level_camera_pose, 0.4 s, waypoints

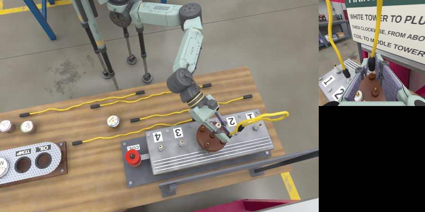R 224 742 200, 66 34 -67, -71 -1 -70, 17. Base. Camera 1022, -1 92 38, 100 1 0
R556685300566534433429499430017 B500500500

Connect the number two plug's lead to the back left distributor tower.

R556690300566535433429499429000
